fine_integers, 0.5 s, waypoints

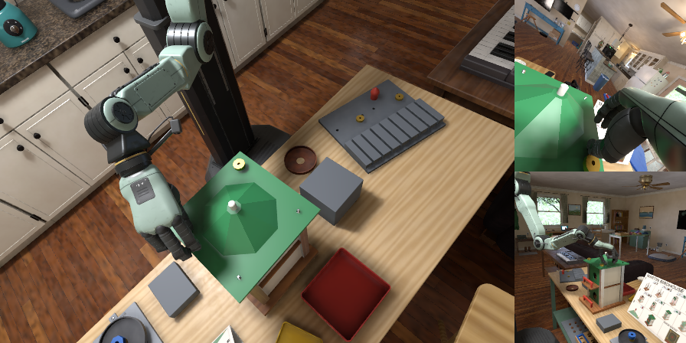R 451 -544 349, 22 -12 -97, 84 -48 25, 35, tips 23 30 149, 31 84 150, 8 84 150, -13 48 79. Base. Camera 770 -559 915, -43 31 -85, 78 60 -18
45135,-54436,34876,25233,14643,1942,3452,2303,3017,14864,3075,8365,15002,840,8392,15013,-1331,4806,7948,0,0,0

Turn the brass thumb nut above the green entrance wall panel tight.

42048,-55244,34803,25173,14618,1977,3621,1949,2781,14915,3083,8404,15009,843,8397,15010,-1333,4805,7958,-16,0,-2
